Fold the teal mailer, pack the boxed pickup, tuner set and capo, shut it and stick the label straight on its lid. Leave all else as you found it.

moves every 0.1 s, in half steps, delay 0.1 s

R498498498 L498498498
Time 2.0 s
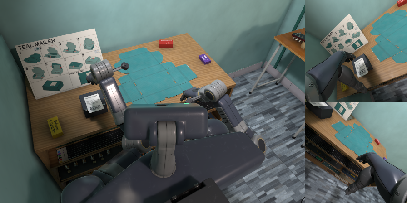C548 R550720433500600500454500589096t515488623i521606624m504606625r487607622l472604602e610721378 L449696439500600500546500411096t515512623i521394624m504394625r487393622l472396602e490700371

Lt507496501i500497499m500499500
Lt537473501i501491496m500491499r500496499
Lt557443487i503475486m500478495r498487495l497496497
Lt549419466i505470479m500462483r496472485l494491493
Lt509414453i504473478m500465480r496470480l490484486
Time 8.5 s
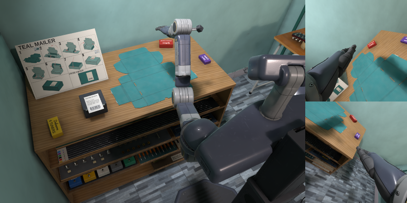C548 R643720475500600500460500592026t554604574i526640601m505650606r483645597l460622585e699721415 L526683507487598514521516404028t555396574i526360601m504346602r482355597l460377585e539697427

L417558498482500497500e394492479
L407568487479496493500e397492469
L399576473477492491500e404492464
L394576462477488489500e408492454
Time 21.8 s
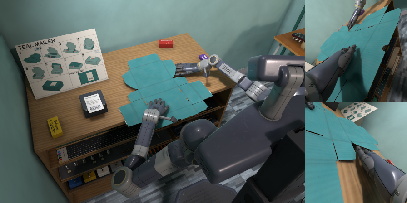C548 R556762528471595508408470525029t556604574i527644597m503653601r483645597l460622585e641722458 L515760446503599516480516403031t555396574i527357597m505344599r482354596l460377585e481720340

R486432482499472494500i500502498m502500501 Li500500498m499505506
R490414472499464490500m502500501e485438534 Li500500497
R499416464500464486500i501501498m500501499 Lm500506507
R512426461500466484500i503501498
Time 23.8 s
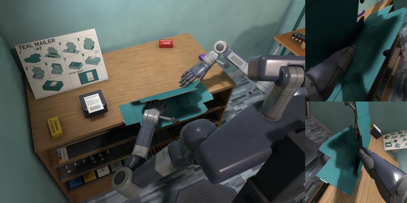C548 R571737493499600500409499459032t557603574i529646593m505653602r483645597l460622585e651711463 L515760447503599517480517404029t555396574i526357597m505346602r482356598l460377585e481721340

R511478589497518510500t497501500i502496504e481462517 Lm497508508
R501498589496522512500t499500500i501497504e476468515
R484516583498528512500i501498503
R472536567501530510500i497500501
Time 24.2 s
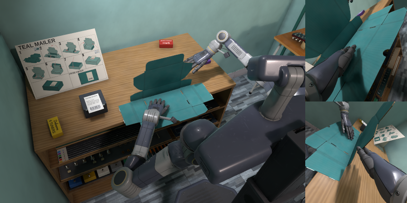C548 R572733512492600497405492471029t554604574i532643597m505653602r483645597l460622585e646703467 L515760447503599517480517404029t555396574i526356597m505346601r482355597l460377585e481721340

R467550550501528510500t501500500i495501499
R473560530501520506500
R484564516
R489566508502502498500 Lm498508508
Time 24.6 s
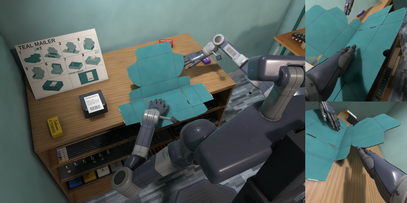C548 R566741523485599498402485489029t555604574i528643598m505653602r483645597l460622585e640705467 L515760447503599517480517404029t555396574i526356597m505346601r482355597l460377585e481721340

R489564506t501500500
R493546503 Lm498508509
Rt499500500
Rt497501500
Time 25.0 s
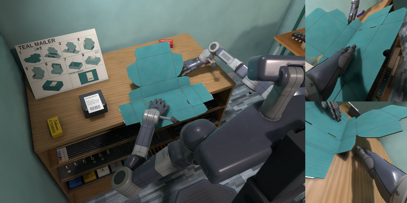C548 R563756525486599498401486491030t557604574i527643597m505653602r483645597l460622585e634708465 L515760447503599517480517404029t555396574i526356597m504346601r482355597l460377585e481721340

Rt496501500
R502500498500502498500t499500500
R516498484
R538494463500502498500e571534486 L499510496
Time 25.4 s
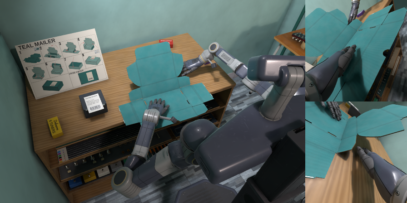C548 R563756525486599499401486491029t553605574i527643597m505653602r483645597l460622585e634708465 L515760447503599517480517404030t555396574i526356597m504346601r482355597l460377585e481721340

R554492449500504498500t501500500 Lm497508508
R554490445498504498500t499500500
R550486447499500494500t499500500 Lm498508509
R544482446499496492500t501500500 Lm498509509
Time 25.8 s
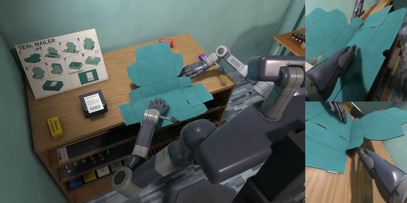C548 R572755517488599500401488494029t554604574i527643597m505653602r483645597l460622585e651717460 L515760447503599517480517404030t555396574i526356597m504346601r482355597l460377585e481721340

R528470445500490484500t501500500 Lm499509509
R508458447501484476500t502500500e510466516
R481456451501482476500e490458525
R461462452500486484500e474468525
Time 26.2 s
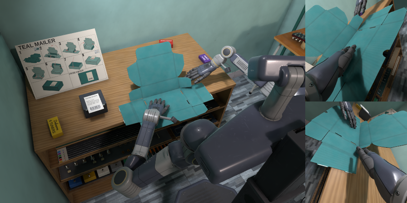C548 R580748504500600501401500488029t554604574i526643597m505653602r483645597l460622585e659716459 L515760447503599517480517403030t555396574i526356597m504346601r482355597l460377585e481721340

R444472457501492490500i501501499e465478521
R436480466501496496500m501500500e459484516
R453488479m501503498 Lm499510510
R479496493
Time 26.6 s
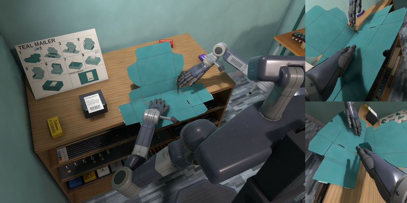C548 R572742496509600502402509481028t556604574i527644597m504651604r483645597l460622585e652710463 L515760447503599517480517403030t555396574i526356597m504346601r482355597l460377585e481721340

hold
R502500500m500499501 Lm499510510
R530502500m500498502
R569506500500502502500m500499501 Lm500510510
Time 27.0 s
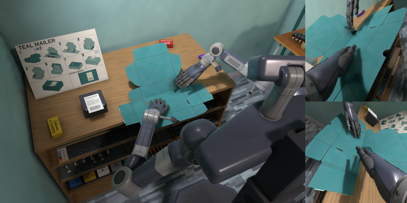C548 R567741494509600502402509481030t556604574i527644597m505653602r483645597l460622585e650710464 L515760447503599517480517403030t555396574i526356597m504346601r482355597l460377585e481721340

R588504478500506502500m499500499 L500492498492500501500
R589498446499508504500m500502498e584536452 L500470500492502501500
R578498422499510504500e582540439 L499464508492512503500
R568500411499512504500e567544431 L500470516493524503500m500504504
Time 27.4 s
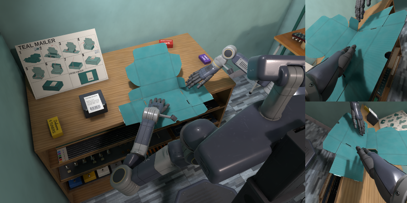C548 R584742489507600502401507484029t556604574i527644597m504653603r483645597l460622585e665717456 L515757447503599515479515403026t555396574i526356597m504353608r482355597l460377585e479719342

R548504404497512504500m500501499e551548427 L501476522495530503500m500494494
R529510395497514504500m500501498e535550424 L502480527495532503500m500491491
R516514391499514504500e524554421 L502482529495534503500
R508516390499514504500e512554415 L500482528495534503500
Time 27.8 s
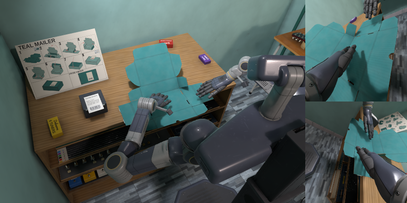C548 R595743468503600501400503494030t556604574i527644597m505654601r483645597l460622585e678728439 L515751452503599510459510409027t555396574i526356597m504350606r482355597l460377585e474709352

R504516389497514506500m500501498e503552408 L500480528497532504500
R504516391497514506500m500501498e499550397 L502480529498532502500
R498522403499514504500m500502497e495542398 L502482527496530501500
R487530419499512504500e508518418 L502484525497528504500
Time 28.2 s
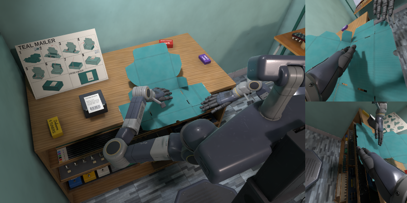C548 R596747444499600500400499506028t556604574i527644597m505651605r483645597l460622585e680740417 L515747459503600506437506423029t555396574i526356597m504347602r482355597l460377585e473705364

R477538434499508504500m500503496e537484455 L501486524497526504500
R463558450500506502500e544466502 L500484526495528503500
R446578466500504502500e529470539 L502482527495532503500
R439588473500502502500e503486549 L504482529498532502500
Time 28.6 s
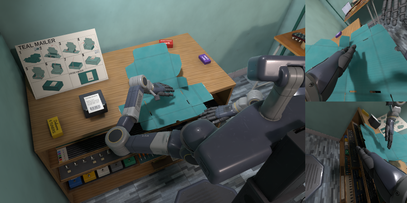C548 R591756429497600501401496514028t556604574i527644597m505651605r483645597l460622585e685739407 L515744464502600502421503438029t555396574i526356597m504347602r482355597l460377585e474701375

R443580474500502502500e482506530 L502484527498528502500
R466546483e485510508 L502490514498518502500
R491514493e496504501
hold
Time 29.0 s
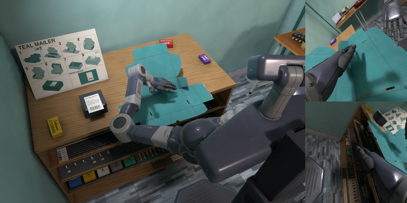C548 R580771425496600501401496516028t556604574i527644597m505651606r483645597l460622585e683738413 L515741470501600500410501456029t555396574i526356597m504347602r482355597l460377585e477697386

hold
hold
hold
R500502500
R500502502 L500500498
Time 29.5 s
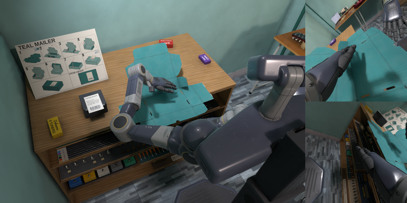C548 R580771425495600501401495515028t556604574i527644597m505651606r483645597l460622585e683738413 L515741470501600500410501456029t555396574i526356597m504347602r482355597l460377585e477697386

hold
hold
hold
Lt505503501i500502502
Lt520521513i499511511m501507507r500511510l500502503
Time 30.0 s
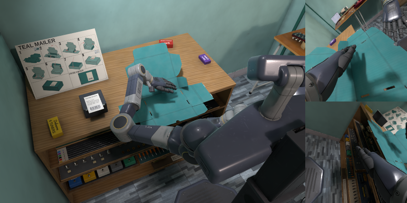C548 R580772425495600501401495515028t556604574i527644597m505651606r483645597l460622585e683738414 L515741470501600500410501456029t555396574i526357597m504347602r482355597l460377585e477697386

Lt521550532i498524521m502523517r502550523l503525517
Lt496577544i498531522m502533519r506591502l512566512
Lt452589537i499522514m501532514r507587463l517577480
Lt443567518i499515507m501524506r505548448l512552458
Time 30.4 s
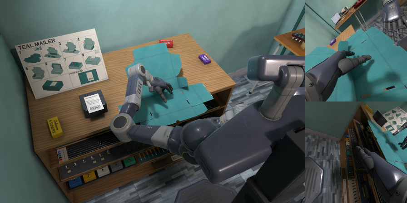C548 R580772425495600501401495515028t556604574i527644597m505651606r483645597l460622585e683738414 L515741470501600500410501456063t569459614i524385621m506376621r487433613l469428603e477697386

Lt462535503r502512466l509516468
Lt485516497
Lt492506498r500500496l501500495
R495498505 L500518500
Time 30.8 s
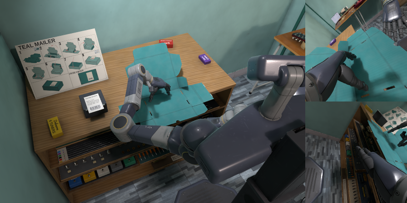C548 R580772425495600501401495515028t556604574i527644597m505651606r483645597l460622585e683738414 L515741470501600500410501456096t520510624i524394624m507393625r490460568l478461564e477697386

R488498514 L497548504
R483500522 L497554506
R482498524 L500540502
R484480512500502500500 L500522498
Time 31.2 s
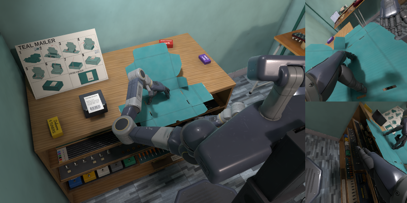C548 R577772429495600501401495515028t556604574i527644597m505651606r483645597l460622585e680741414 L515749471501600500410501456096t515512623i524394624m507394624r490460566l478461560e479702387

R488452496500504500500e458526494 L501520496
R487434492500508498500l500499501e439536487 Lm499500502
R482428499502510498500e412544481 L498520498m499499502
R479434505502510498500e399544475 Le500498502
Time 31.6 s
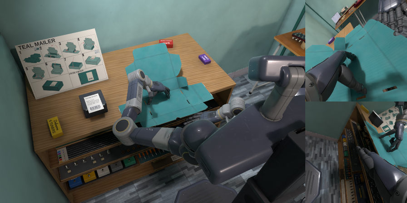C548 R574761429497600500402497520028t556604574i527644597m505651606r483645597l461621587e670746413 L515749471502600502410502456096t514513622i524394624m507395624r490460566l478461560e479703386

R484452510501508496500e414528492 L499522496495500503500m500499502
R486464512499506496500l499502498e448504535 Lt501499500
R481464517498508498500l498503497e472484581
R473458532496512499500l498504496e475468605 Lm501500502
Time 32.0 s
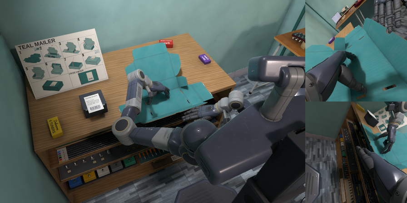C548 R570751430499600499403500525028t556604574i527644597m505651606r483645597l461619589e653752413 L514749471502600502411503455096t515512623i524394624m506393625r490460566l478461560e479702386

R467456548492514499500l498504495e466460608
R461462557484518496500l498505494e457454599
R461476559479520493500e458456579 Lm501500501
R465504560485516494500l497506493
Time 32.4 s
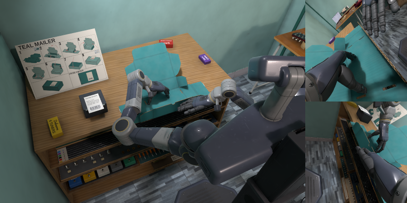C548 R563744439502599489407506536028t556604574i527644597m505651606r485643600l461622586e646744435 L514749471502600502411503455096t515512623i524394624m506393626r490460566l478461560e479702386

R474524553492510497500r496503497l498502497 Lt501500500
R487520533496506499500l500498502 Lt501499500
Rr493503496l501497504 Lt502497500
Rm499503496r491504495 Lt503496501m503501501
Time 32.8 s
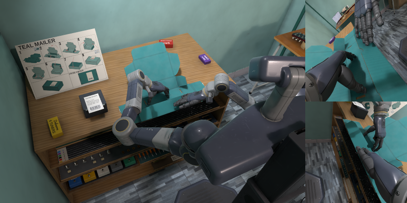C548 R559746446502599484409508540028t556604574i527644597m506651606r492642601l459624583e643741440 L514749471502600503411503455096t514512622i524394624m504393625r490460566l478461560e479702386

Rr489505494 Lm504501501
Rm498503495r488506493 Lt504495502
Rm498504495r487506493 Lm504502501
Rm498504494r486507492
R499504506m498504494r485506493 Lt504496501m505502501
